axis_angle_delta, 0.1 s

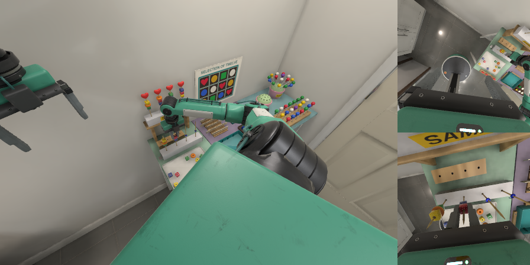R 525 -417 135, 0 0 -100, -36 -93 0, 20. L 498 -58 526, 0 0 -100, 0 -100 0, 110. Camera 102 -65 775, 39 -53 -75, -80 -59 0

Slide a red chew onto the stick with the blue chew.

right position: 0.0 0.0 -0.2; rotation: -0.75 0.66 0.00 0.1; gripper: 1.8
left position: 0.0 0.0 0.0; rotation: -0.77 -0.63 -0.09 0.1
